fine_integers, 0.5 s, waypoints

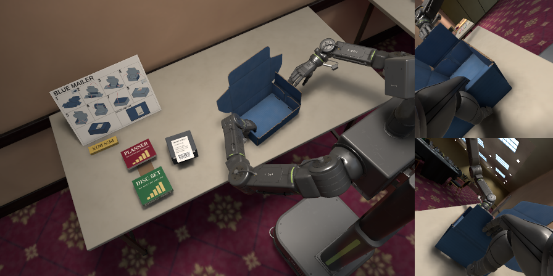R 533 -169 891, 0 40 -92, 1 92 40, 66, tips 12 0 105, 18 78 106, 3 78 105, -10 79 103, -22 78 91. L 511 134 776, 1 6 -100, -1 100 6, 3, tips 13 -32 103, 18 -49 104, 3 -48 104, -10 -48 102, -22 -47 91. Base. Camera -73 635 2112, 45 -22 -87, -57 -82 -9
53299,-16905,89133,139,30733,6436,6606,1243,-32,10460,1762,7837,10559,348,7832,10526,-1044,7930,10251,-2239,7778,9062,51145,13422,77614,-152,31281,919,349,1329,-3243,10322,1761,-4873,10364,317,-4831,10444,-1006,-4800,10170,-2228,-4726,9126,0,0,0

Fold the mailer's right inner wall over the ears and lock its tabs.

53214,-11350,87475,-926,30964,6066,6724,1253,19,10463,1747,7952,10479,346,8034,10527,-1040,7949,10250,-2293,8004,8961,51090,13428,77415,-207,31320,887,0,1767,-6189,8661,1669,-3599,9859,384,-3877,9971,-969,-4422,10017,-2292,-4705,9145,7,-24,4
